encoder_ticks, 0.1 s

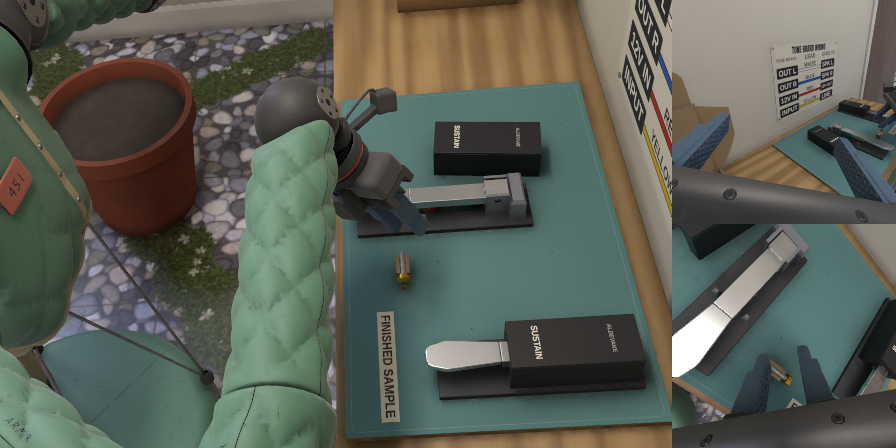R joints 99 46 -90 134 -112 89 32, 632 -105 886, 51 0 -86, 71 -56 42, 29. L joints 9 56 30 136 -88 55 -18, 577 399 1089, 76 -65 -7, -64 -71 -29, 110. Torso joints 445. Base. Camera 624 -790 1691, -7 65 -76, 100 -1 -10
3173,2572,1029,3576,774,3064,2415,29,2153,2688,2393,3593,1052,2674,1842,110,445,0,0,2048

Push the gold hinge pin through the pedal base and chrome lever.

3193,2591,1010,3594,776,3054,2310,29,2154,2688,2393,3593,1052,2674,1842,110,445,0,0,2048
